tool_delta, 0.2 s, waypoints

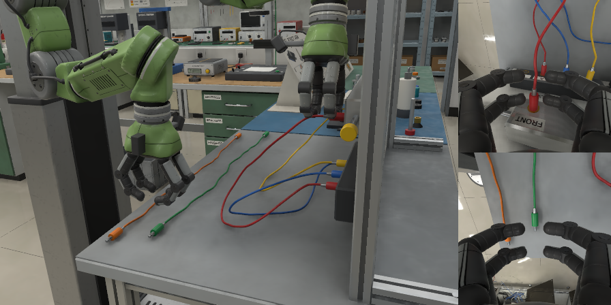R -147 324 681, -8 100 3, 91 9 -40, 22, tips 18 -19 131, 18 19 130, -18 19 130, -18 -19 130. L 143 186 665, -9 97 -24, 36 25 90, 23, tips 18 19 131, 18 -20 130, -18 -20 130, -18 19 131. Base. Camera 395, -2 33 94, 100 5 0

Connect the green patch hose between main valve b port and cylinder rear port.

R500500500500500500499t500500500i500500500m500500500r500500500 L529499483500499496498t500500500i500501500m500500500r500500500 B500500500
